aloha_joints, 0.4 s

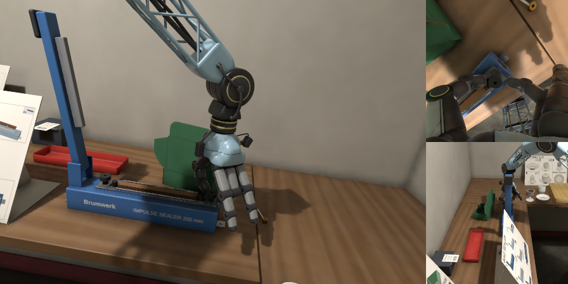R joints -17 48 -41 97 39 51 78, 745 -132 78, -1 1 -100, -48 -88 0, 37, tips 0 -32 158, 30 116 164, 0 28 159, -30 114 166. Torso joints 475. Camera 201 -344 437, 87 36 -34, 43 -90 12
[-0.299, 0.839, -0.714, 1.692, 0.684, 0.890, 1.368, 0.24, 0.000, -0.032, 0.158, 0.030, 0.116, 0.164, 0.000, 0.028, 0.159, -0.030, 0.114, 0.166, 0.475]

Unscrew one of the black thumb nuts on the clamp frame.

[-0.301, 0.840, -0.716, 1.692, 0.686, 0.890, 1.375, 0.22, 0.000, -0.031, 0.158, 0.030, 0.124, 0.158, 0.000, 0.027, 0.160, -0.030, 0.124, 0.157, 0.475]
